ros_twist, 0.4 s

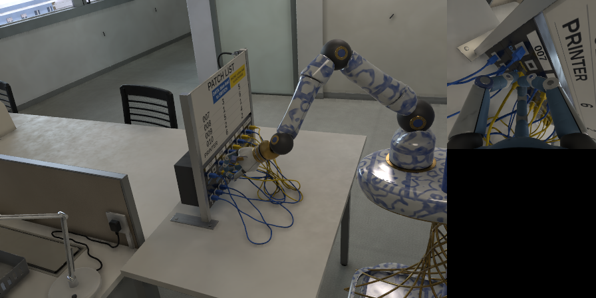R 648 252 182, 84 -2 -54, 24 -87 42, 4, tips 0 -14 145, 1 0 139, -11 8 145. Base. Camera 61 1359 938, 41 -78 -47, -90 -41 -12

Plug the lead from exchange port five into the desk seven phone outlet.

twist: {linear: {x: 0.002, y: 0.000, z: -0.001}, angular: {x: 0.00, y: 0.00, z: 0.00}}
gripper: {position: 0.000}
thumb: {thumb_x: 0.000, thumb_y: -0.004, thumb_z: 0.000}
index: {index_x: 0.004, index_y: 0.003, index_z: 0.003}
middle: {middle_x: -0.005, middle_y: 0.002, middle_z: 0.004}
cmd_vel: {linear: {x: 0.000, y: 0.000}, angular: {z: 0.000}}
